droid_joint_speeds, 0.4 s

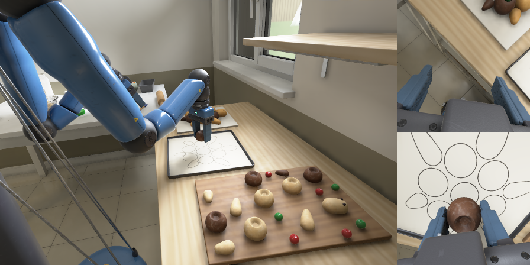R joints -15 20 91 0 -111 15, 532 -92 73, 0 0 -100, 0 -100 0, 50. L joints 6 -9 140 0 -100 0, 438 252 173, 52 5 -85, 10 -100 0, 94. Torso joints 680. Base. Camera 12 -675 459, 59 68 -43, 74 -67 -6

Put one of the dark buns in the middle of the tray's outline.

[0.00, -0.06, -0.26, 0.00, 0.31, -0.01, 0.47, 0.00, 0.00, 0.00, 0.00, 0.00, 0.00, 0.00, 0.000, 0.000, 0.000, 0.000]
